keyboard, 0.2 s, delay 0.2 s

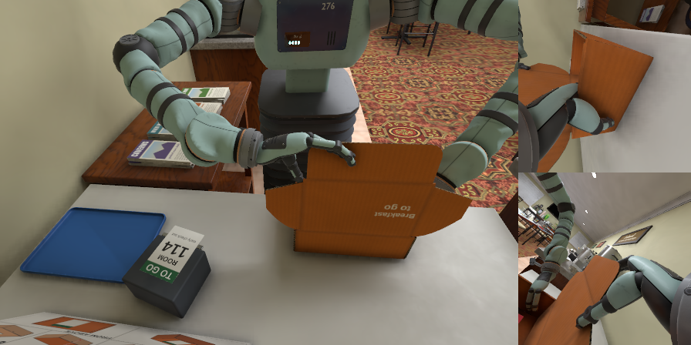R 92 304 345, 70 70 -14, 68 -71 -18, 81, tips 16 -12 103, 17 90 104, 4 89 105. L 284 517 360, -6 86 -50, 100 2 -9, 3, tips 9 -31 103, 19 -46 104, 3 -48 104. Base. Camera 1324, -4 66 75, 100 6 0

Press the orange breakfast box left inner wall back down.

R> d2 f2 w5 k2 q7 j2 thumb -1 0 0 L> x3
